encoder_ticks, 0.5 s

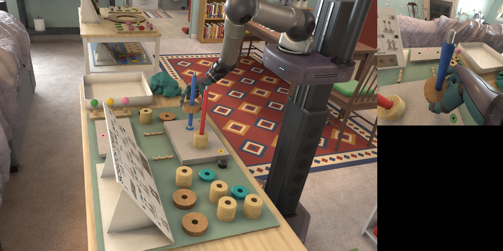R joints -19 77 -38 126 -21 -69 82, 451 -69 153, 24 40 -88, 85 -53 -1, 51, tips 16 3 124, 15 92 125, 6 45 63, -10 43 56, -22 41 51. Torso joints 858. Base. Camera 881 1063 773, -30 -81 -51, -95 31 8
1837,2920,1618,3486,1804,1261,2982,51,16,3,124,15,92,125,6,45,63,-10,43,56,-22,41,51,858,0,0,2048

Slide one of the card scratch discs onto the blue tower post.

1869,3082,1696,3357,1913,1249,2945,35,16,17,124,16,79,126,6,45,63,-11,42,56,-21,41,51,860,0,0,2048
